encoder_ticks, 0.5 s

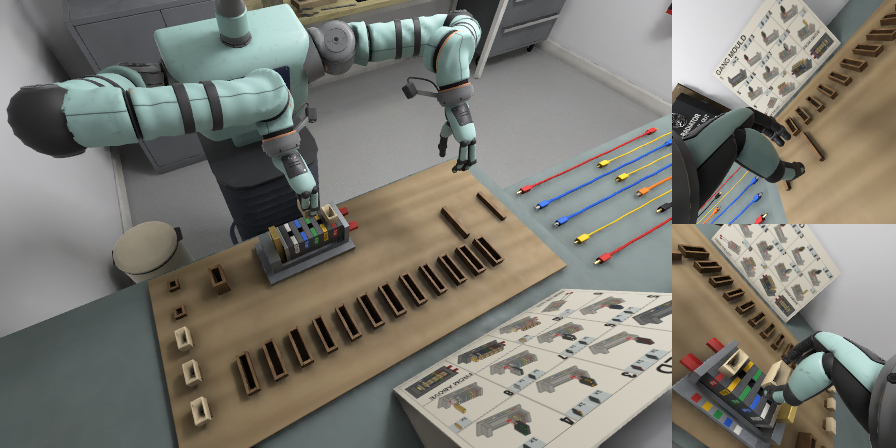R joints 122 49 -84 117 -135 99 -113, 480 -18 157, 0 -1 -100, 100 1 0, 20, tips 13 16 104, 13 60 105, 5 37 53. L joints 66 88 -30 121 105 -97 81, 509 300 166, -1 0 -100, -100 0 1, 35, tips 12 -16 104, 18 -63 106, 4 -64 106. Torso joints 170. Camera 864 -145 646, -53 26 -81, 45 89 -1
3438,2604,1091,3383,507,3177,757,20,13,16,104,13,60,105,5,37,53,2795,3052,1708,3421,3246,942,2966,35,12,-16,104,18,-63,106,4,-64,106,170

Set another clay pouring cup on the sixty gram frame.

3422,2538,1073,3361,471,3169,807,4,15,30,101,14,46,102,5,37,52,2794,3053,1709,3422,3246,943,2965,36,12,-16,104,18,-63,106,4,-64,106,170
